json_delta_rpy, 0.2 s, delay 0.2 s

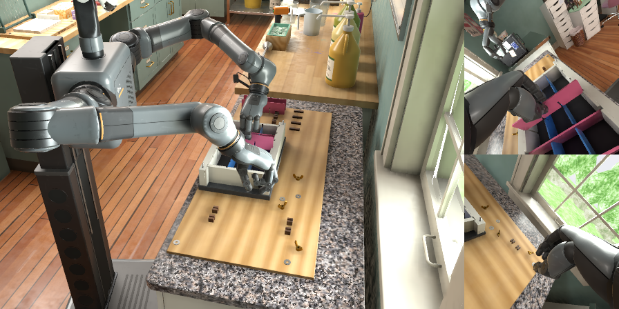R 520 -378 215, -1 0 -100, 100 10 -1, 14, tips 17 32 124, 25 62 124, 6 62 125, -13 40 67. L 505 10 127, -5 -10 -99, 24 97 -11, 0, tips 16 -39 123, 24 -52 124, 6 -52 124, -14 -43 56. Base. Camera 474 -1245 874, -1 84 -55, 100 2 0

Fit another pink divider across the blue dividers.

{"left": {"position": {"x": 0.0, "y": 0.1, "z": -0.5}}}
